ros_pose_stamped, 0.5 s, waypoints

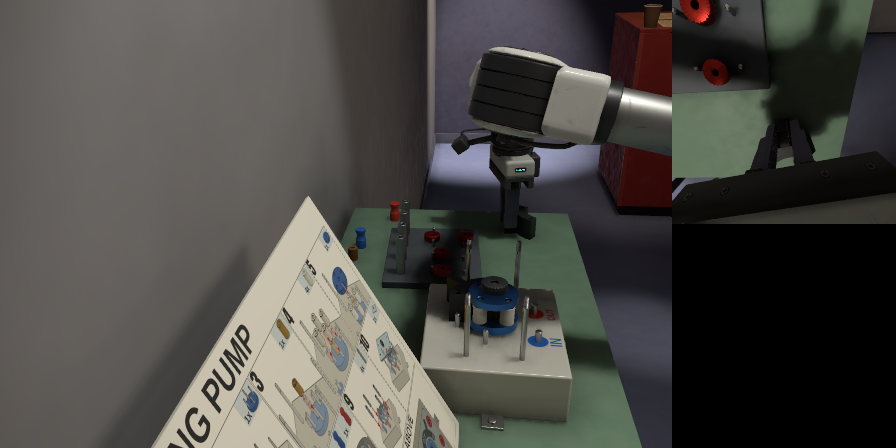R 569 -386 878, -1 1 -100, 21 -98 -1, 18. Base. Camera 645 715 1348, 19 -90 -40, -98 -18 -5
pose: {position: {x: 0.5688, y: -0.3863, z: 0.8777}, orientation: {x: -0.994, y: -0.107, z: 0.005, w: 0.004}}
gripper: {position: 0.0183}
base: {forward: 0.0000, left: 0.0000, turn_left: 0.000}

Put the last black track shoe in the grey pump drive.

pose: {position: {x: 0.5699, y: -0.3823, z: 0.8948}, orientation: {x: -0.994, y: -0.107, z: 0.002, w: 0.003}}
gripper: {position: 0.0000}
base: {forward: -0.0005, left: 0.0002, turn_left: 0.000}
